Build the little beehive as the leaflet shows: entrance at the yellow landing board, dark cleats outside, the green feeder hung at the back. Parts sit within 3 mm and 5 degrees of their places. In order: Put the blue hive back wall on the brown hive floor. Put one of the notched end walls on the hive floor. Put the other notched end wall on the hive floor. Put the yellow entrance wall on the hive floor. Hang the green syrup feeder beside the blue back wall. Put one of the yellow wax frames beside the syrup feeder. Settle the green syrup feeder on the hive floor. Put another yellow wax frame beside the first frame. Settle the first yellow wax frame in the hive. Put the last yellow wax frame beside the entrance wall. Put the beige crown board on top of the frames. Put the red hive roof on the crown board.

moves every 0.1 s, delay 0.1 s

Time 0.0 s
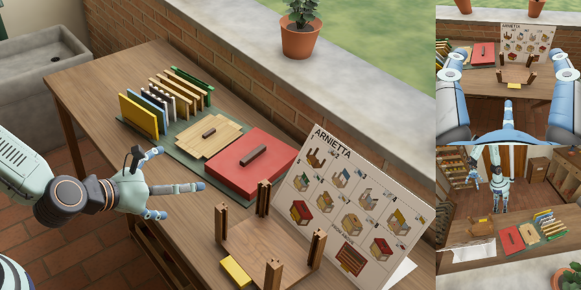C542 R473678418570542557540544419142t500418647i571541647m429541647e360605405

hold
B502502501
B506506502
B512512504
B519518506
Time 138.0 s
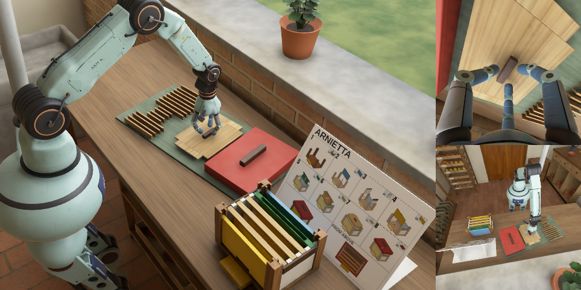C542 R490770575501600500428500569038t500473647i524513647m476514647e446640541

R500504500
R500503500
hold
hold
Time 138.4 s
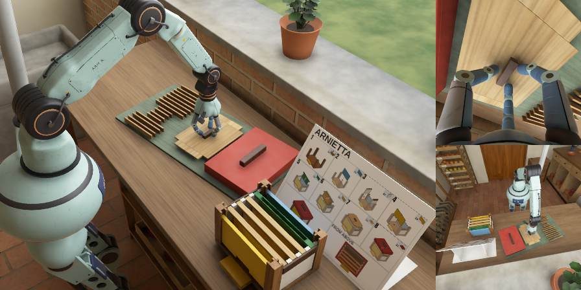C542 R490771575501600500428500569038t500473647i524513647m476514647e447641541

hold
Rt500514501i491495500m509495500
hold
Rt500516500
Rt500516497i495497499m504497499
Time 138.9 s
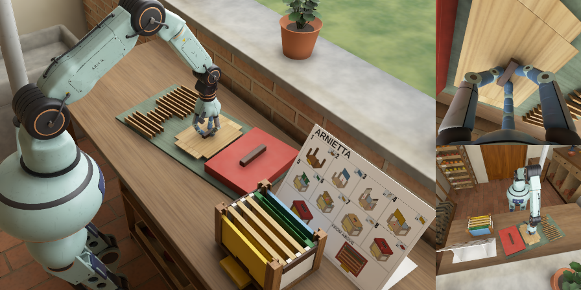C542 R490771575501600501428501569023t500483649i517511648m483511648e447641541

Rt500521494i493495497m505494498
Rt500524491i492491496m507491497
Rt500528486i490486494m508486495
Rt500529481i490481492m509481492
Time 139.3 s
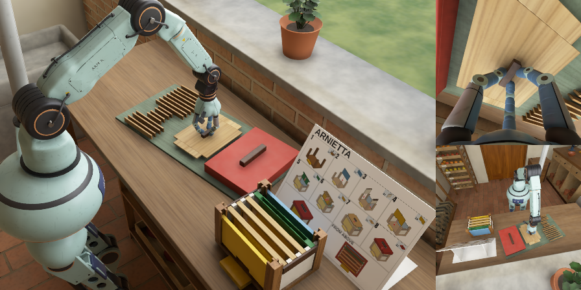C542 R490771575501600500428501569020t500489650i516515648m484515648e447641541

Rt500526483i489476490m510476490
hold
hold
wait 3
R500499500
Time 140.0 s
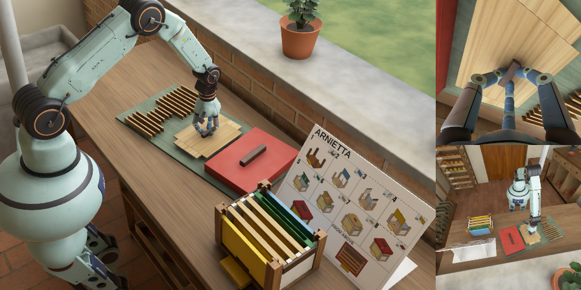C542 R490771575501600500428501569020t500487649i516513648m484513648e447641541

hold
R500498500
R500496500
R500490500
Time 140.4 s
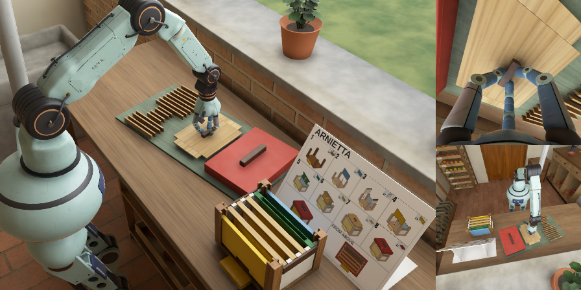C542 R490770575501600500428501569020t500487650i516512648m484512648e446640541

R500484500
R501475500
R501468499
R502459495
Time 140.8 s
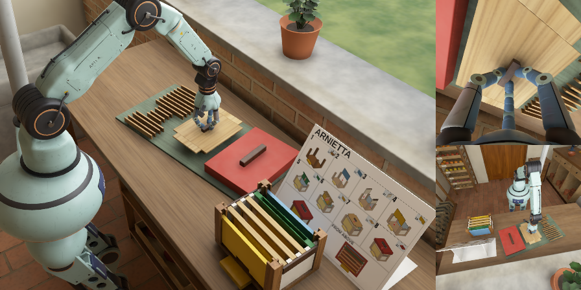C542 R490760575501600501428501569020t500486650i515512648m484512648e443634539

R504452489
R507453480500501501500
R510459471500502501500
R513466463500507500500
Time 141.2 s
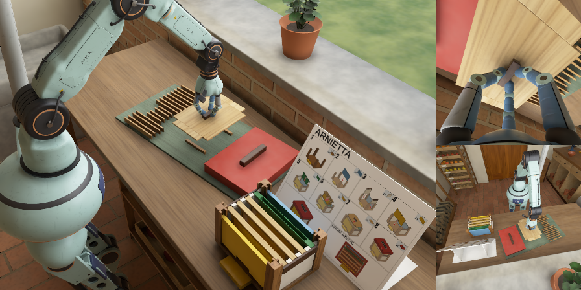C542 R493741567501600501429500570020t500486650i515512648m484512648e437622529

R514476459500512500500
R515483459500516500500
R514489461499518501500
R513494463499518501500
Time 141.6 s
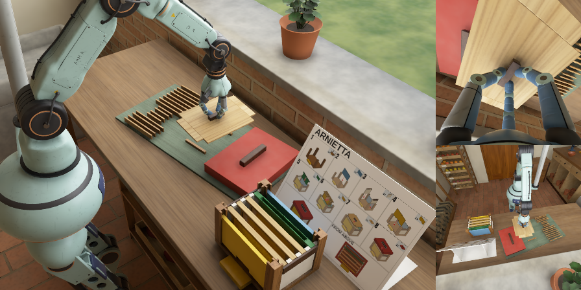C542 R499733549501600501446500584020t500486650i515512648m484512648e436617520

R514496462499518500500
R513498461499519500500
R513499461500519500500
R514500462500518500500
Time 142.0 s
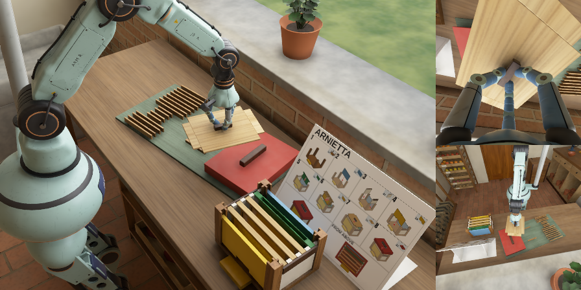C542 R504732532501600501471499596020t500486650i515512648m484512648e438616512

R514500462499518500500
R513500462499519500500
R513499462500519500500
R513499462500518500500
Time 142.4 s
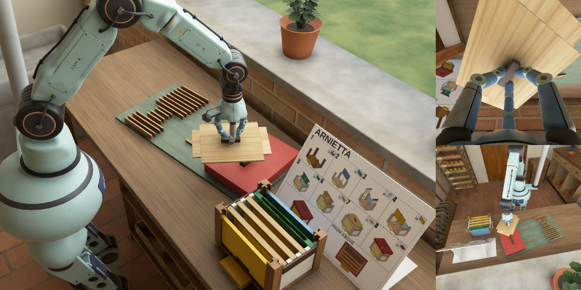C542 R510732516500600501499499600020t500486650i515512648m484511648e441617505

R513500462499518500500
R513500462499518500500
R513500462499518500500
R513499462500519500500
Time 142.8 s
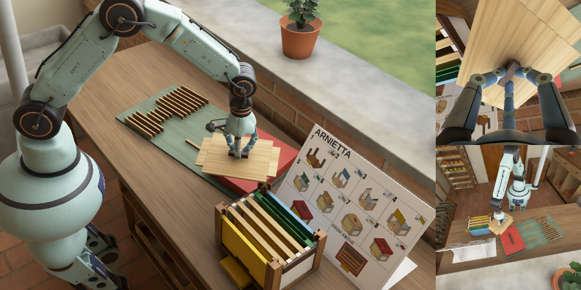C542 R516732499500600500526500597020t500486650i515512648m484511648e445619498

R513499462500519500500
R513500462499518500500
R514500462499518500500
R513500462499518500500
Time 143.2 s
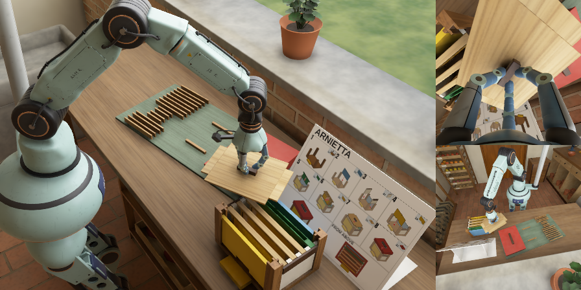C542 R521732482500600500552500586020t500486650i515512648m484511648e448623490

R513500461500519499500
R513500461500519499500
R514500461499518500500
R515500458499516500500
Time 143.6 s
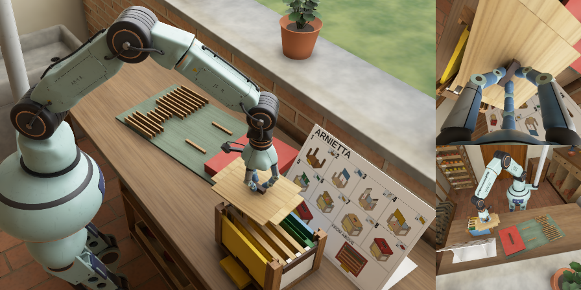C542 R527732465500600500573500568020t500486650i515512648m484511648e452628482

R516501456500512500500
R513502461500507500500
R510504469
R506504483
